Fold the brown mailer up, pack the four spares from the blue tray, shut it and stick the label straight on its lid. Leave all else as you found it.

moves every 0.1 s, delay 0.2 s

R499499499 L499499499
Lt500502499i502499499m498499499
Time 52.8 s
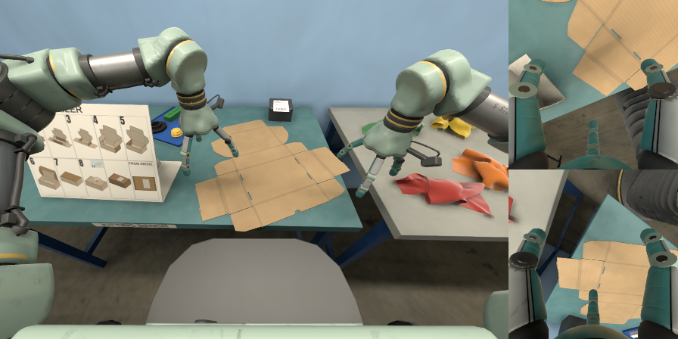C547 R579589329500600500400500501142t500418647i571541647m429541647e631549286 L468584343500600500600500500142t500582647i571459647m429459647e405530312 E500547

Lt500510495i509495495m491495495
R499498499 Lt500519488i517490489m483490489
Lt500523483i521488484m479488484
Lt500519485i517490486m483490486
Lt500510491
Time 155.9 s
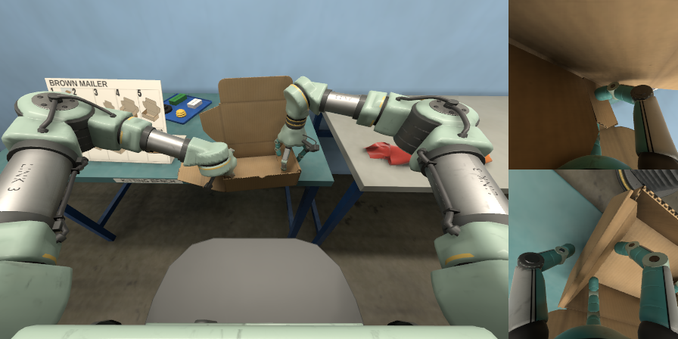C547 R534610364500600500400500490069t500461646i537521647m461523647e588547320 L476617365497575566400500496000t500511632i503496632m493496631e414544319 E500547

R504502500t500505500m504497499
R505503500t500505500i496497500m504497500
R505504500t500505500
R505504500t500505500i496497500m504497500
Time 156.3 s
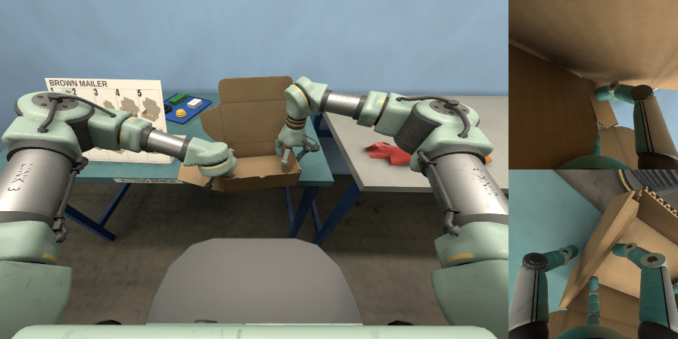C547 R535611364500600500400499490061t500468646i534521646m463522647e589548320 L476617365497575566400500496000t500511632i503496632m493496631e414544319 E500547

R505504500t500505500i496497500m504497500
R504503500t500505500i496496500m504496500
R503503500t500505500i496496500m504496500
Rt500505500i496496500m504496500
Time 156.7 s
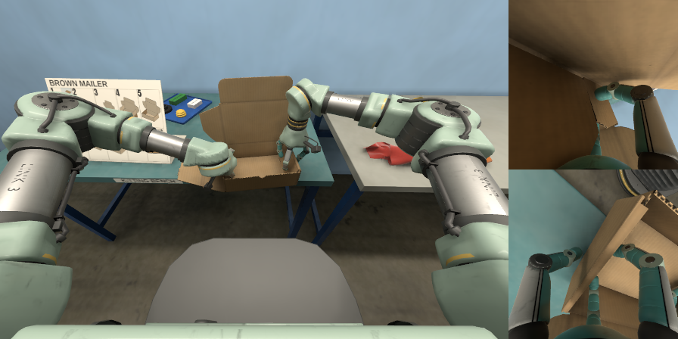C547 R536612365499600500400499490053t500474646i531520647m466521647e590549320 L476617365497575566400500496000t500511632i503496632m493496631e414544319 E500547

Rt500505500i495496499m504496499
Rt500505500m505496499
Rt500505500i499498499
Rt500505500i500498500m504496500
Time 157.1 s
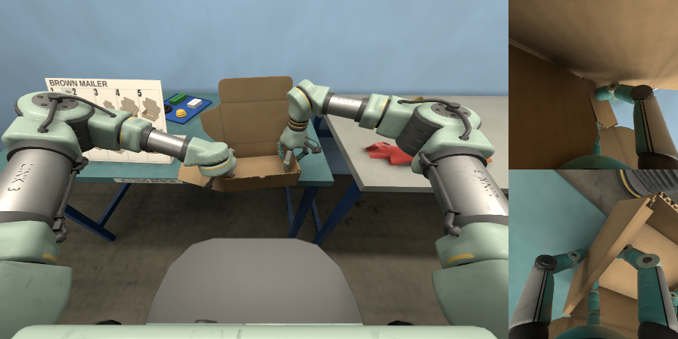C547 R536613365500600500400499490045t500480646i529518647m468520647e590549320 L476617365497575566400500496000t500511632i503496632m493496631e414544319 E500547

Rt500505500m504496500
Rt500501500m504496500
Rt500499500m505496500
Rm505495499
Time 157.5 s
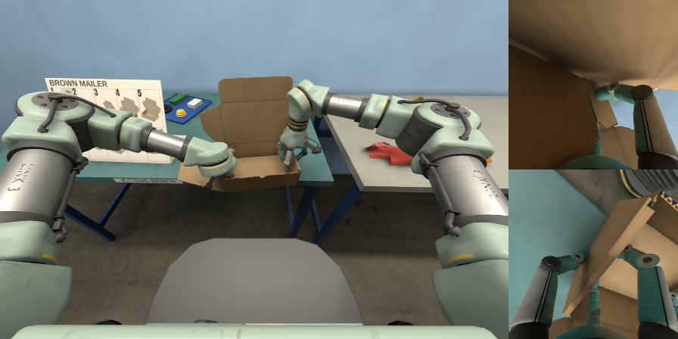C547 R536613365500600500400500490041t500485647i529518647m470519647e590549320 L476617365497575566400500496000t500511632i503496632m493496631e414544319 E500547

Rm505495499
Rm505495499
Rm505495499
Rm505495499
Rm505494499
Rm505494499
Rm505494499
Rm506494499
hold
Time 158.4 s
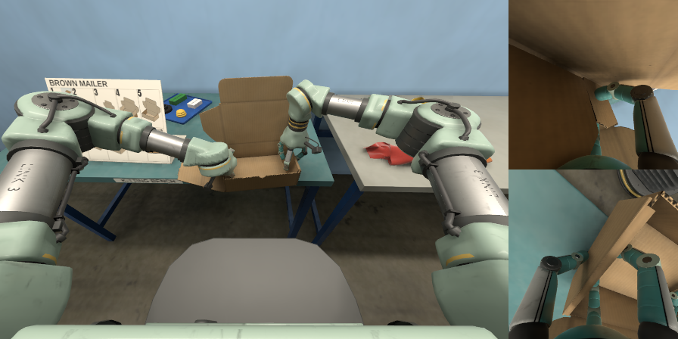C547 R536613365500600500401500490039t500483647i529518647m474518648e590549320 L476617364497575566400500496000t500511632i503496632m493496631e414544319 E500547

Rm506494499
Rm506494499
Rm506493499
Rm507493499
R502500498
R502500497500500499500m508493498
R503500496m508492498
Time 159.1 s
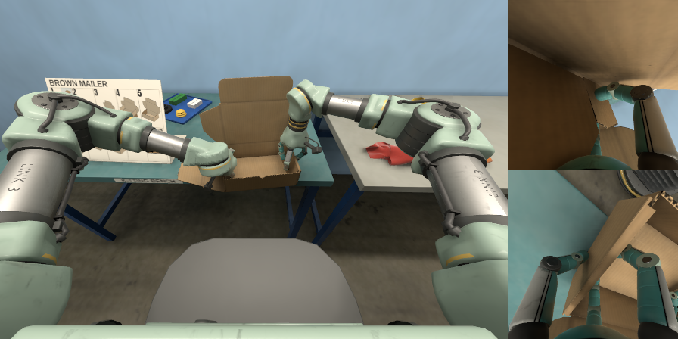C547 R536613365500600500401499490037t500483647i529517647m476517649e590549320 L476617364497575566400500496000t500511632i503496632m493496631e414544319 E500547

Rm508492498
Rm507492498
Rm508492498
Rm508492498 L498511498498500500500
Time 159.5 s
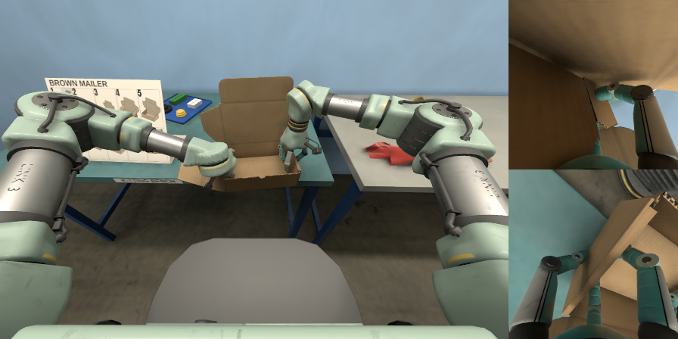C547 R536613364500600500401500490035t500483647i529517647m480516649e591549319 L476617364497575566400500496000t500511632i503496632m493496631e414544319 E500547

hold
Rt500501499i499499499m504493497
Rt500512494i484491494m518485489
Rt500523487i470483485m531478477
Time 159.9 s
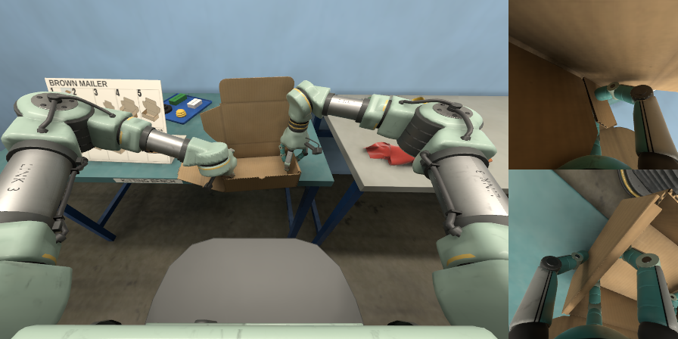C547 R536613364500600500401500489033t500484647i529517647m482515649e591549319 L476617364498575566400500496000t500511632i503496632m493496631e413544319 E500547

Rt500529480i464479476m538474466
Rt500529481i475481483m529475473
Rt500531479i487482489m518475481
Rt500526483i482486487m521480480
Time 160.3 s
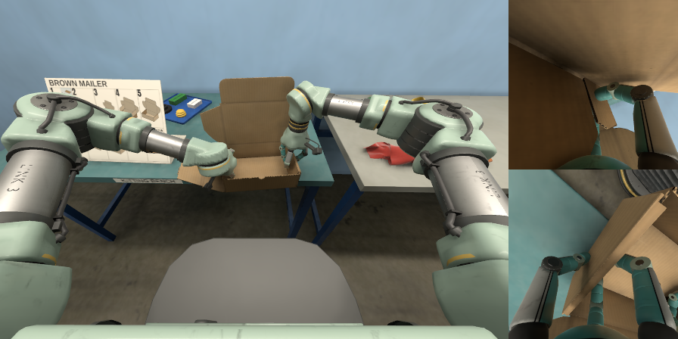C547 R537613364500600500401500490007t500489644i509510639m499509641e591549319 L476617364498575566400500496000t500511632i503496632m493496631e413544319 E500547

Rm521480479
hold
Rm521479477
hold
R500500500
R500503500
R500506500
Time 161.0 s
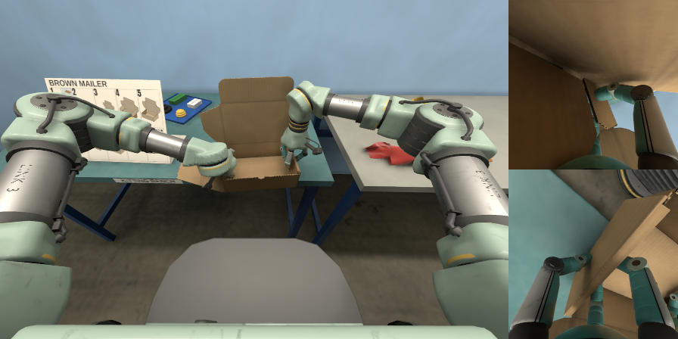C547 R537613364500600500400500490006t500490644i509509640m499509641e591549319 L476617364498575566400500496000t500511632i503496632m493496632e413544319 E500547

R500508500
R500509499t500525483
R500509499500500500500
hold
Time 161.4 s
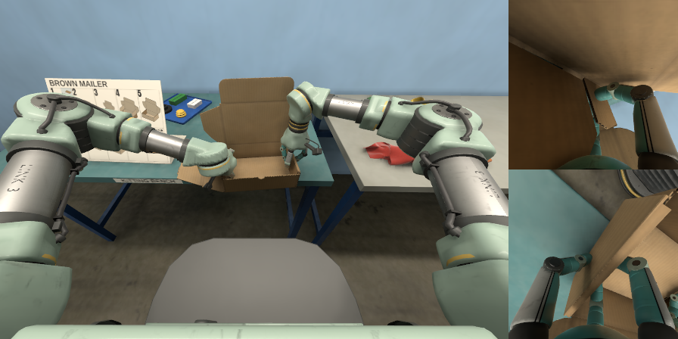C547 R537613364500600500400500490006t500490644i509509640m499509641e591549320 L476617365498575566400500496000t500511632i503496632m493496632e413544319 E500547

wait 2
R501505500500500501500
R501502500499500504500
R502500500499499508500
R503498500499499512500
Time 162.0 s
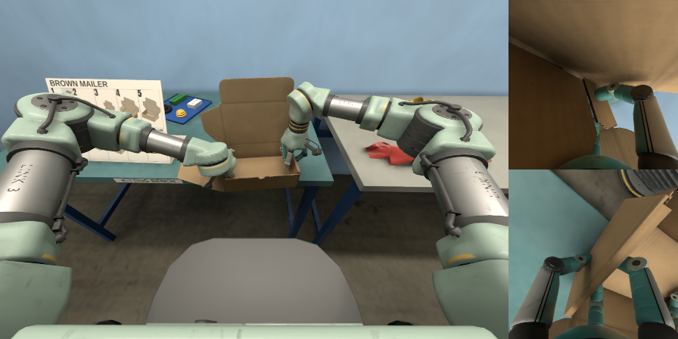C547 R537613364499600500400499491006t500490644i509509640m499509641e591550319 L476617365498575566400500496000t500511632i503496632m493496632e413544319 E500547

R503498500499499515500
R503498500499500515500
R503498500499500512500i481485485m522479476
Rm522478476
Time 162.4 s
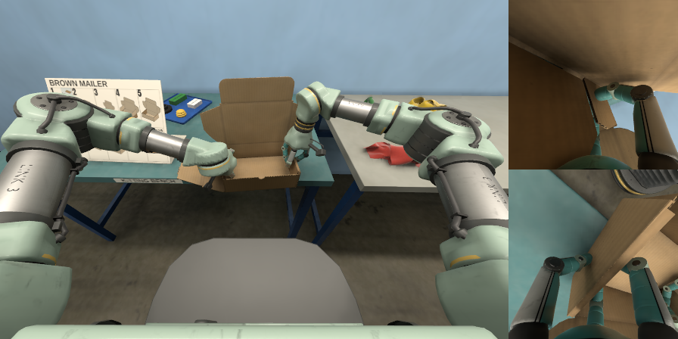C547 R537613364486599499401486491006t500490644i509510640m499510641e597553317 L476617364498575566400500496000t500511632i503496632m493496631e413544319 E500547

hold
hold
hold
R499500500500499495500
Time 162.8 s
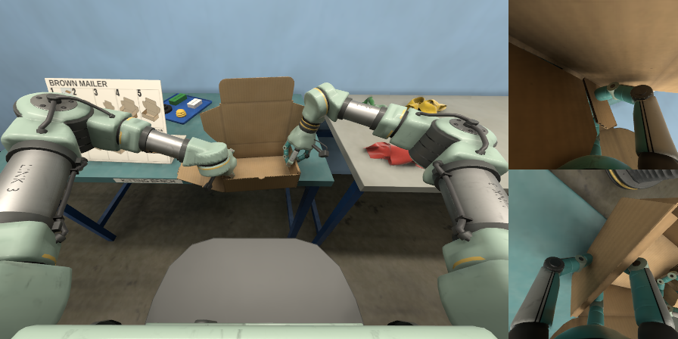C547 R537613364480598498402480491007t500491644i509511641m499510642e599555315 L476617364498575566400500496000t500511632i503496632m493496631e413544319 E500547

R497501499501499489500
R496502499502500484500
R495504499502500482500
R495506499502500481500
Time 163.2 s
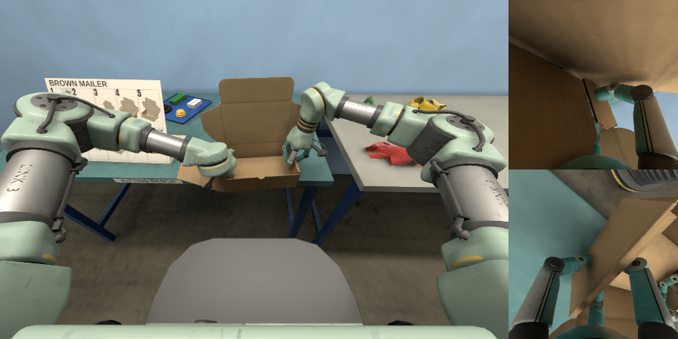C547 R537613364489599499401489491006t500491644i509510640m499510642e595552317 L476617364498575566400500496000t500511632i503496632m493496632e413544319 E500547

R495507499502499481500
R495508499501499482500
R496509499501499483500t500526482m521479477
R497509499501500488500m521480478
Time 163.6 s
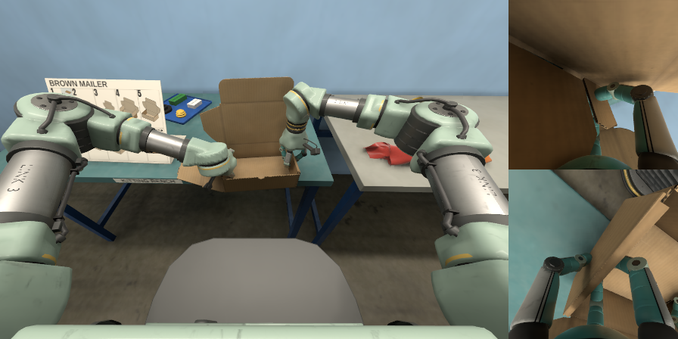C547 R536614364509600501401509491006t500489645i509509640m500508641e587547321 L476617365498575566400500496000t500511632i503496632m493496632e413544319 E500547

hold
Ri482487486
hold
R500508499499499499500
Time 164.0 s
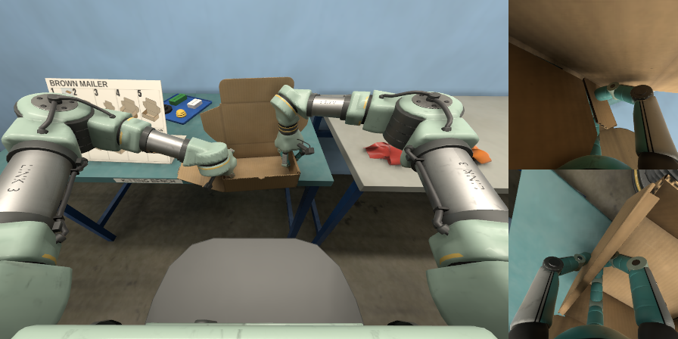C547 R536614364519598503402519492006t500488645i510508639m500508640e582545323 L476617365498575566400500496000t500511632i503496632m493496632e413544320 E500547

hold
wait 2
R500504499500500499500i482487487m521481479
R501500499t500519488i488490493m513486488
R499496497t500501497i501498502m495496500
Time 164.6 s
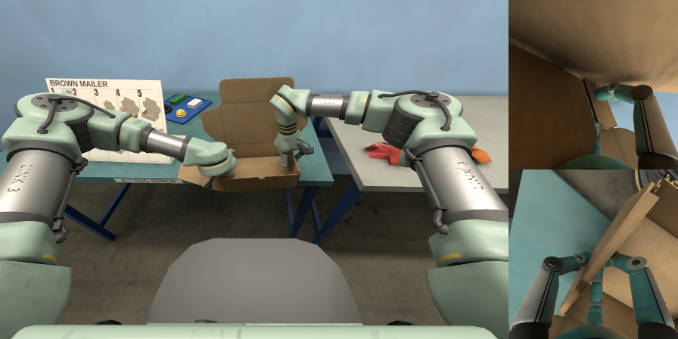C547 R536614364519598502402519491006t500488645i510508639m500508640e581545323 L476617365498575566400500496000t500511632i503496632m493496632e413544320 E500547

R496492495499500500500t500488501i511504507m481505506
R495489494t500486502i512505507m479506506
R494488494t500486502i511505505m482507505
R496492495t500494501m491503502
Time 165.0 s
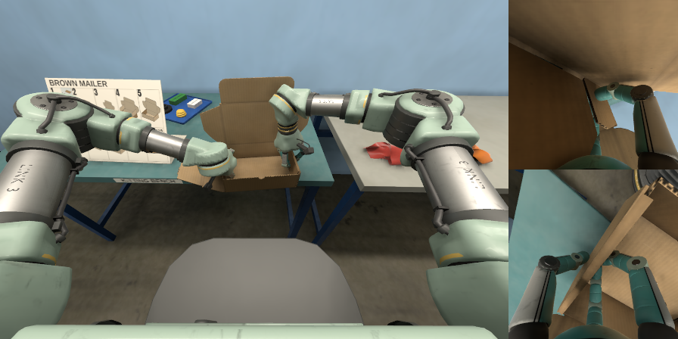C547 R536612363519598502402519492023t500479646i517511645m487510645e581544322 L476617364498576566400500496000t500511632i503496632m493496631e413544319 E500547

R497495497t500499500
Rt500502500i501500500m499499500
hold
hold
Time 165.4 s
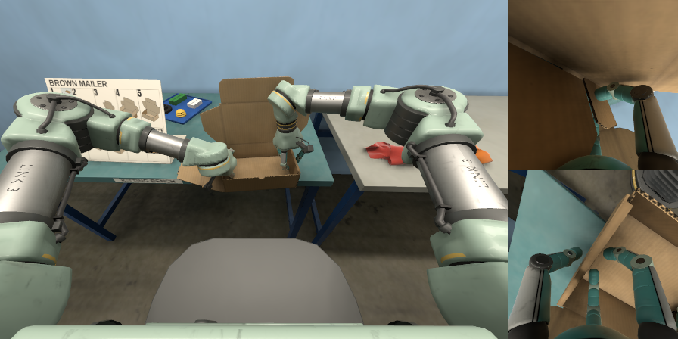C547 R535610362519598501402519492036t500473647i522513647m478513647e581542322 L476617364498575566400500496000t500511632i503496632m493496632e413544319 E500547

hold
hold
hold
R500499499
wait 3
R500487500t500492500i507504500m493504500
R500475500t500484500i513508500m486508500
R498465499500500503500t500486500m487507500
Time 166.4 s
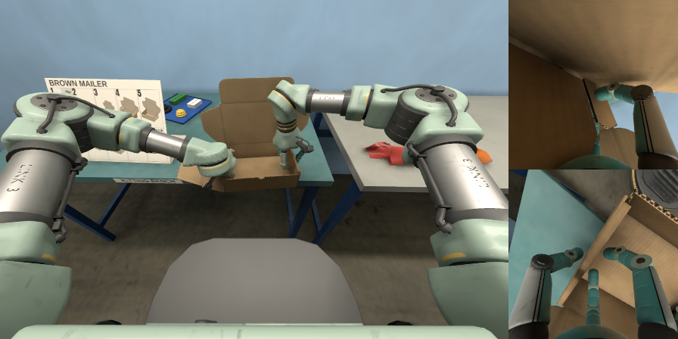C547 R534610361519598501402519492038t500473647i523514647m477514647e581542322 L476617364498575566400500496000t500511632i503496632m493496631e413544319 E500547

R494463498500500506500
R490468498499500512500
R486474498498500516500
R483481498498500520500i501500500
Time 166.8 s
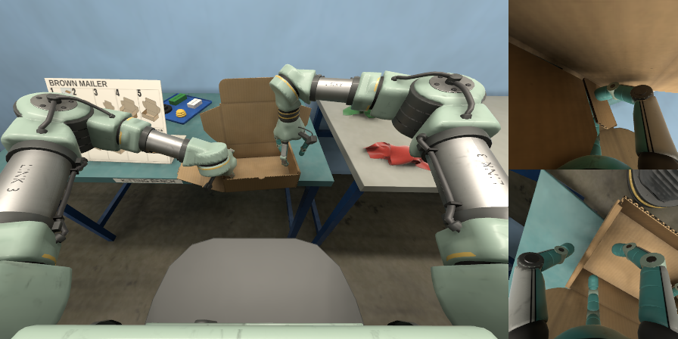C547 R533599361514599502401514492066t500459647i535521647m465520647e582536321 L476617364498575566400500496000t500511632i503496632m493496632e413544319 E500547

R483486499498500521500
R487496499499500516500
R493505499
R497512499
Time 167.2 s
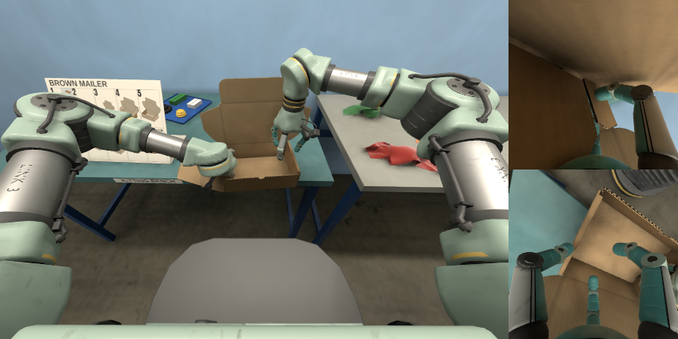C547 R527594361494600500401494492067t500459647i536521647m464521647e587539319 L476617364498575566400500496000t500511632i503496632m493496632e413544319 E500547

R498514500
R499515500
R499515500
R499517499
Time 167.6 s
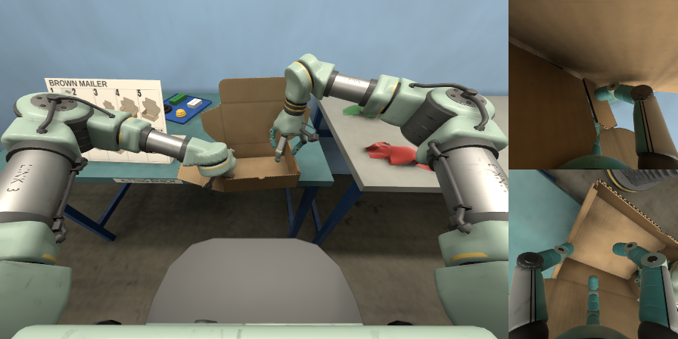C547 R527598361490600500401490492067t500459647i536521647m464521647e589543319 L476617364498575566400500496000t500511632i503496632m493496632e413544319 E500547

R499519500
R499519500t500499501
hold
Rt500498502
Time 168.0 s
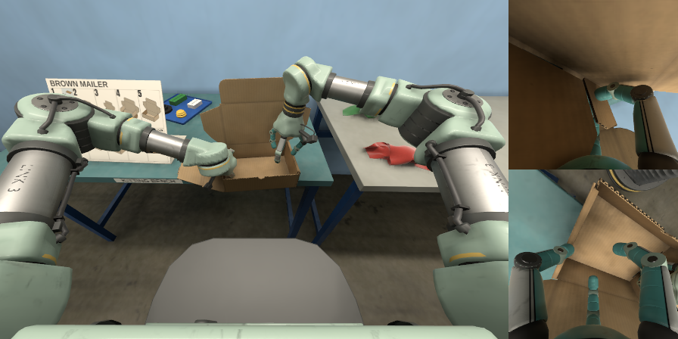C547 R527598362493600501401493492066t500460645i536521647m464521647e588543321 L476617365498575566400500496000t500511632i503496632m493496632e413545320 E500547

Rt500498503
Rt500497503
Rt500497504
hold
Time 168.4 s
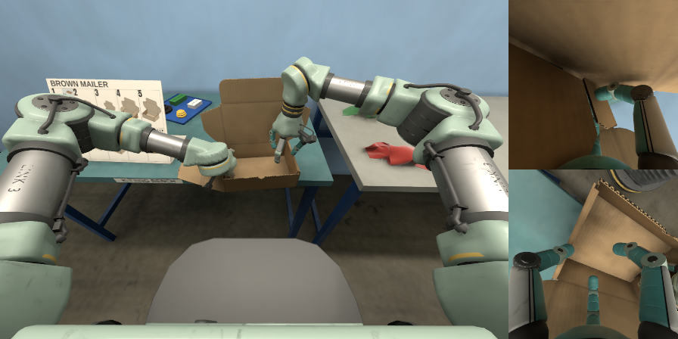C547 R527599362494600501401494492066t500460645i536521647m464521647e587542321 L476617365498575566400500496000t500511632i503496632m493496632e413545320 E500547

hold
R499508499t500501502i497498500m503498500
R500499499t500506500i490494498m510494498
R501492499t500518496i476486492m524486492
R503486501499500503500t500530489i466480482m534480483
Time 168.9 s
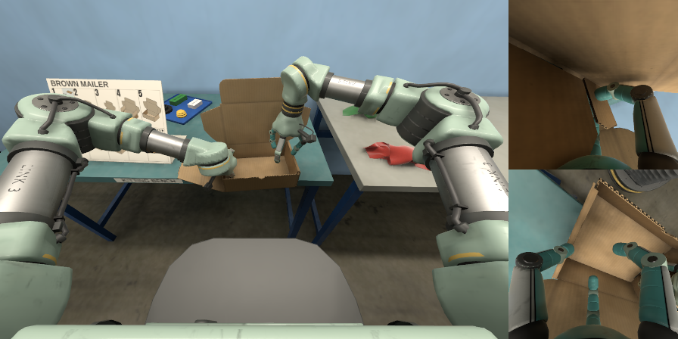C547 R527598362494600501400494492064t500460647i534520647m465520647e587542321 L476617365498575566400500496000t500511632i503496632m493496632e413545320 E500547

R513486507500500498500t500500501i507504502m494504502
R525489513501500492500t500487504
R534496514501500491500
R535501510t500493501
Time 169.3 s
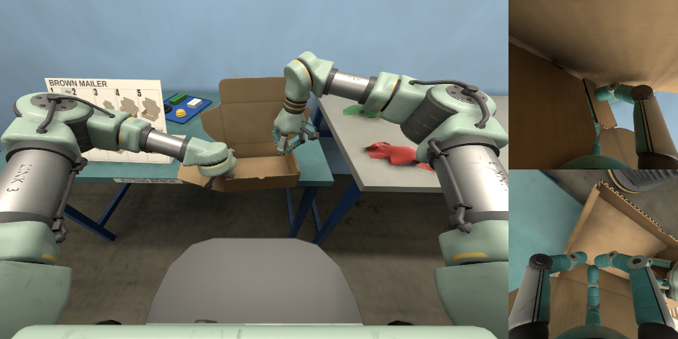C547 R529595362494600500401493492025t500475644i516509641m484509641e588539319 L476617364498576566400500496000t500511632i503496632m493496632e413544319 E500547

R528504506
R519507503t500500499
R510510501t500499500
R504511500
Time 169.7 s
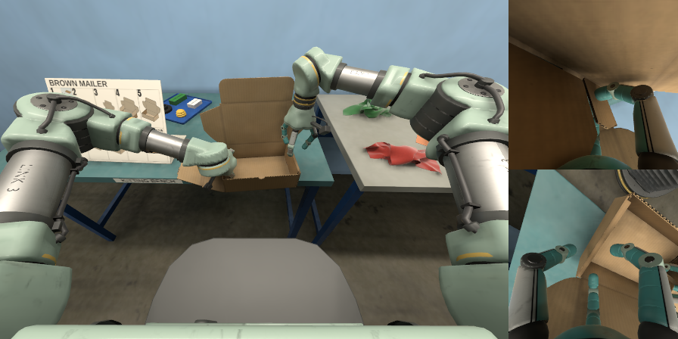C547 R539595365500600500400500492059t500463647i533519647m468519647e591538318 L476617364498575566400500496000t500511632i503496632m493496632e413544319 E500547

R501510500
R500508500
R500507500
Rm499500500
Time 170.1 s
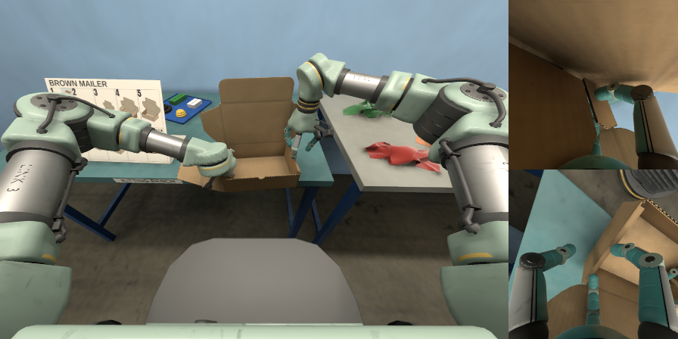C547 R541598366500600500400500492059t500462647i533519646m468519646e592540318 L476617364498575566400500496000t500511632i503496632m493496632e413544319 E500547

hold
Ri499501501
Rm499501501
hold
Lt500486490i483512483m518511484
L499505500499500500500t500495497i493505495m507504495
Rm498501501 L500501501500500500500t500501500i501500500m500500501
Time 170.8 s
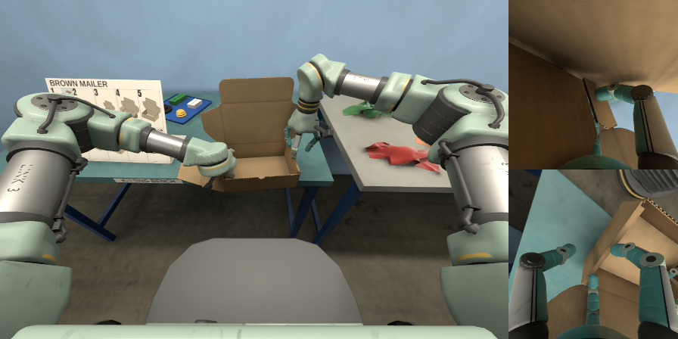C547 R541598366499600500400499492059t500462647i533518646m468518646e592540318 L476617365498575566400500496000t500511632i503496632m493496632e413544319 E500547

L500498501t500502500i502499500m499499500
L501491499500500500500t500504500i503498500m498498500e499500500
Ri499502502 L501474489495503502500t500504500i503498499m497498500e493487496
Ri498502502m497502502 L502457477490507504500t500513500i513493500m490494500
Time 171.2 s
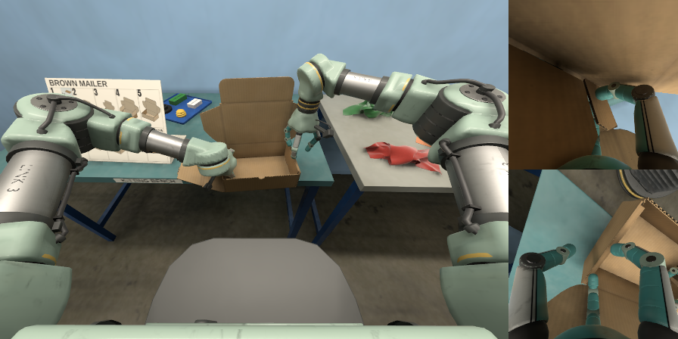C547 R541599366499600500400499492059t500462647i533518646m468518646e592540317 L476617364498576565400500496005t500513632i506495633m491495632e413545319 E500547

L503451472486515509500t500518502i519490500m484491500
L504453474485523513500t500513501i517492501
L505461480486530516500t500506500
Rm497502501 L505468486488535517500i505498500
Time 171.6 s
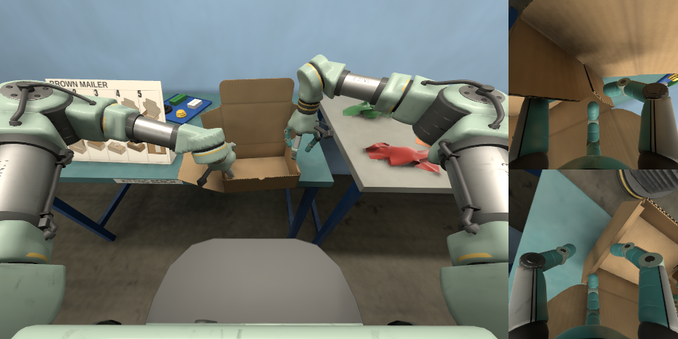C547 R541599366499600500400499492059t500462647i533518647m468518647e593540318 L476605357499583556401493509037t500529633i521487632m478487632e411535316 E500547

Rm497503501 L505474489490537517500m498499501
L505477492491538516500
Ri499503501m496503501 L506480493492538515500e502477493
L506481494493539514500e503478493
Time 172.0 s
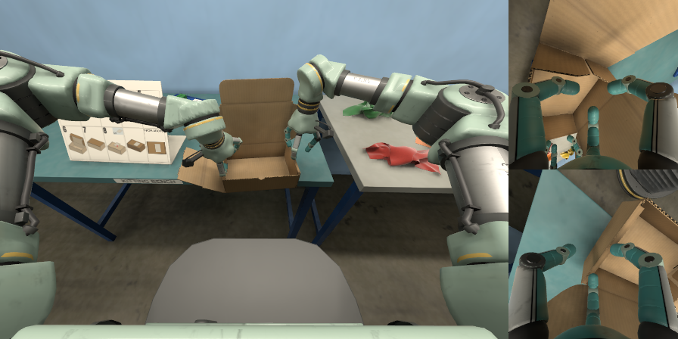C547 R541599366499600500400499492059t500462647i533518647m468518647e593540318 L478596353503589545414479547044t500530632i526485632m474485633e410525313 E500547

L506483495493539513500
L507484496494540512500
L508485497494540511500
L509486498495540510500
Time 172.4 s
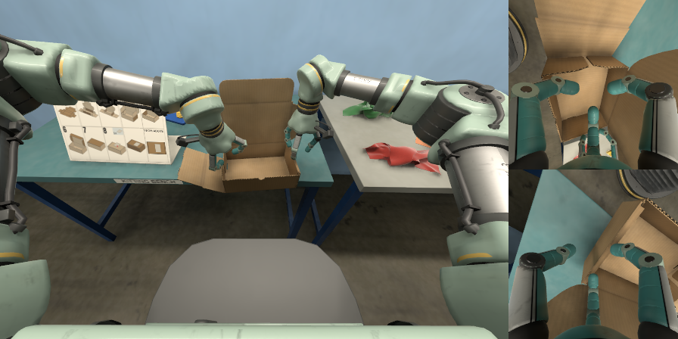C547 R541599366499600500400499492059t500462647i533519647m468519647e592540318 L480591351506593536444473579044t500530632i526485632m474485633e411519311 E500547

Rm495503501 L510487498495540509500
Ri498503501 L511488499496541508500
Ri498503500 L512489500496541507500
L513490501496541506500
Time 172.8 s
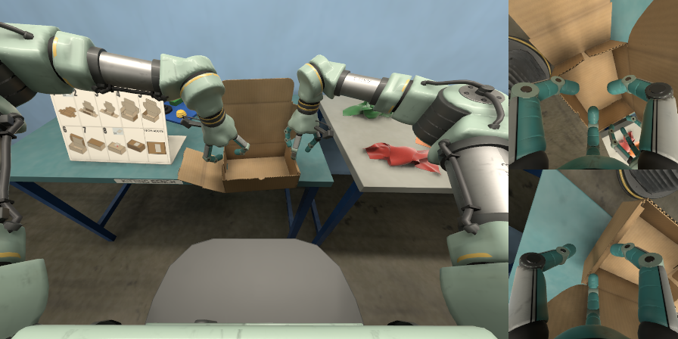C547 R541599366499600500400499492059t500462647i533519647m468519647e592540318 L483587350510596527485474596044t500530632i526485632m474485633e413516311 E500547

L514491501497542505500
Rm495503501 L515493502497542505500
L516494502498542504500
L517494503498542503500
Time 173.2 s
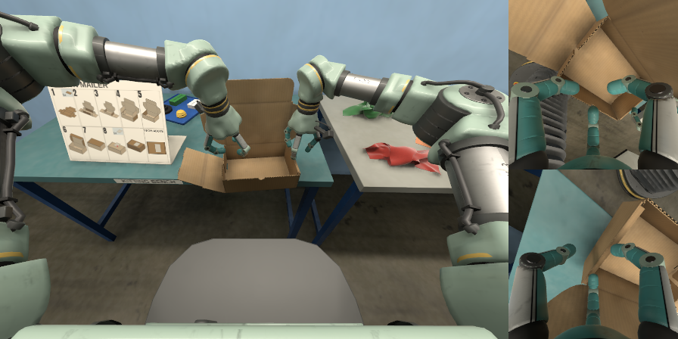C547 R541599366499600500400499492059t500462647i533519646m468519646e593540318 L487585350514597518530478593044t500530632i526485632m474485633e416515312 E500547

L517495504499542501500
L517495504499542500500
L517495504499542499500
Rm494503501 L516495504500540499500
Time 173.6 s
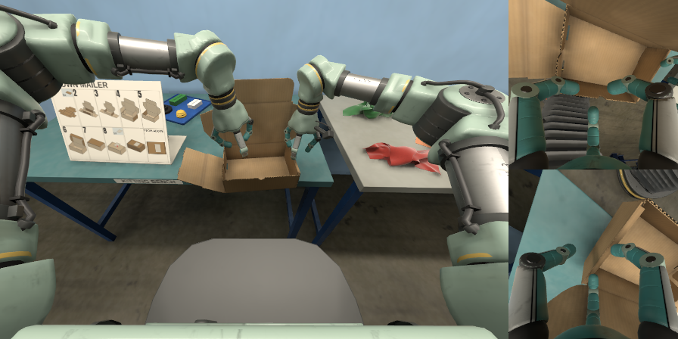C547 R541599365499600500400499492060t500462647i533519646m468519646e593540317 L493583351518598509568481571044t500530632i526485632m474485633e420517314 E500547

L512497502500529499500
Ri498503501 L507498501500517499500
hold
hold
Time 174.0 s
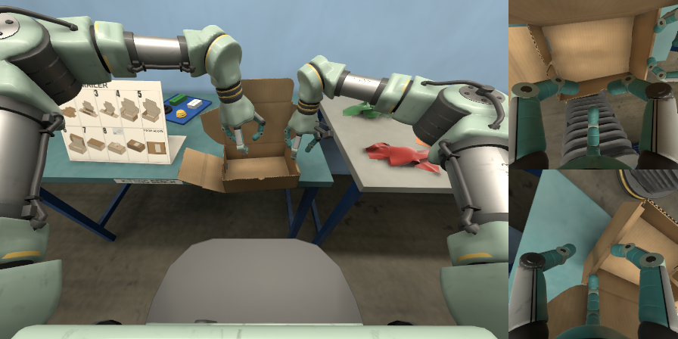C547 R541599365499600500400499492060t500462647i533519646m468519646e592540317 L497582352521598502588481544044t500530632i526485632m474485633e424518316 E500547

Rm494503502
Ri499502502
hold
Lt500506505i506497505m494497505
Lt500521514i519489514m481489514
Lt500535515i530483515m470482515
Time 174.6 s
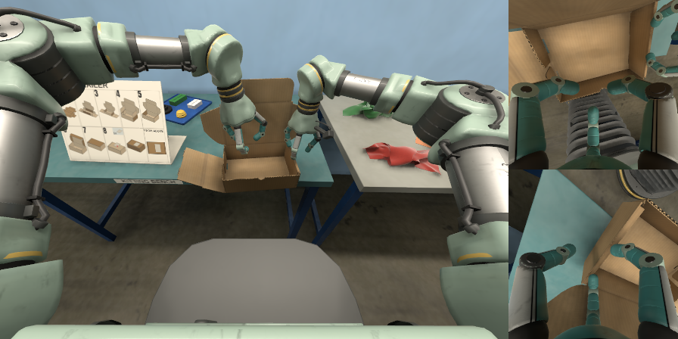C547 R541599365499600500400499492060t500462647i532519647m467519647e593540318 L497582352521598501589481542047t500531634i527484633m473485634e424518316 E500547

Rm495502502 Lt500543508i535480509m465480508
Lt500530501
Lt500518498i517491498m483491498
hold
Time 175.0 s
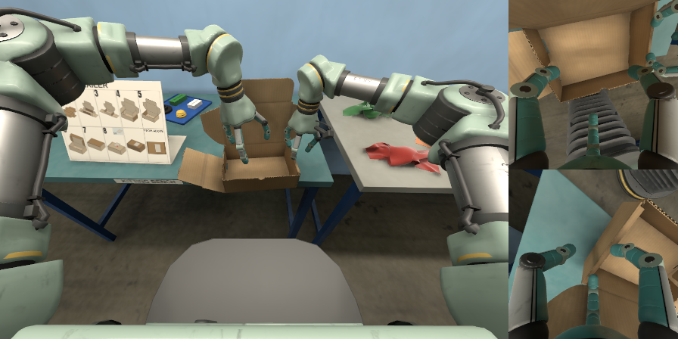C547 R541599365499600500400499492060t500462647i532519647m467519647e592540318 L497582352521598501589481542131t500576648i563463648m437464648e424518316 E500547

Rm495502501 Lm496497499
Ri499503501
L500500500500497500500t500491500i495503500m506503500
L500504501498488501500t500486500i489506500m511506500
Rm496502501 L499508503495478503500m510506500
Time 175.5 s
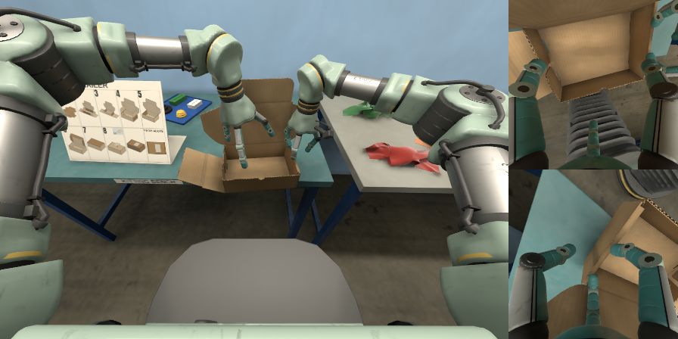C547 R541599365499600500400499492060t500462647i532519647m467519647e593540317 L497582352521598501589481542142t500582647i571460647m429459647e424518316 E500547

Ri499503500 L499511503494470504500t500492500i490505500m509506500
L499512504493466504500t500494500i490505500m510506500
L499512504494465504500t500495500i490506500m510506500
L499512504494465504500t500495500i490506500m510505500e511501503
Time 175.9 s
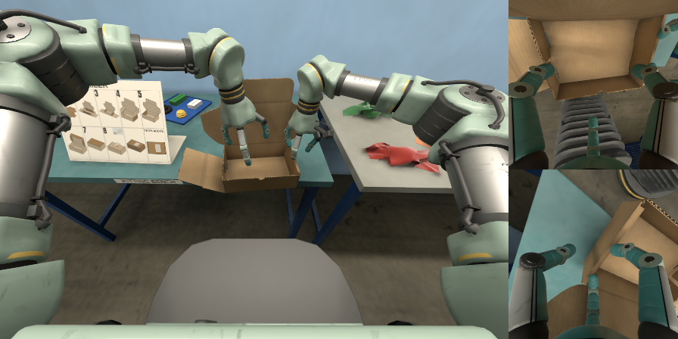C547 R541599366499600500400499492060t500462647i533519647m467519647e593540317 L497585353518598501577485562118t500567647i558467647m442467647e426519317 E500547

L499512503495465504500t500494500i490506500m510505500
L499512503495464504500t500493500i490506500m510506500
L499513504496464504500t500492500i492505500m508505500
L499514504496464504500t500491500i496502500m504503500
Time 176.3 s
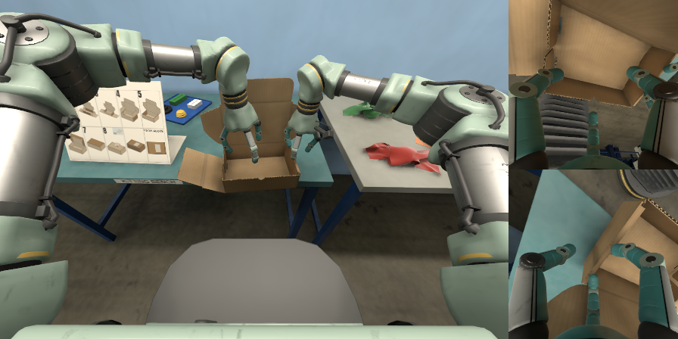C547 R541599366499600500400499492060t500462647i533519646m467519647e593540317 L497589354513599501549493587095t500560647i546474647m454473647e430519318 E500547

L499514504496464504500t500491500i497501500m503502500
L498515504496464504500t500491500
Ri498502501 L499516504497464504500t500497500i492505499m508505499
L499518504498464504500i499501500m501500500
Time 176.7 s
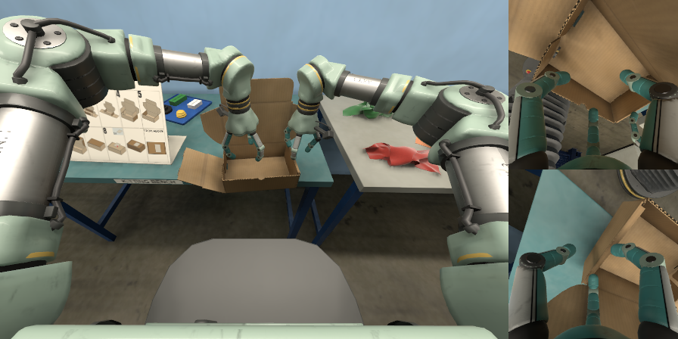C547 R541599366499600500400499492060t500462647i533519646m467519647e593540317 L496593355509600500513499599079t500549647i540477647m460477647e433521319 E500547

L499520503498465504500t500498500i501500500
L499524503498465504500t500498500m497498500
L499530503499466504500
L499536503499469504500
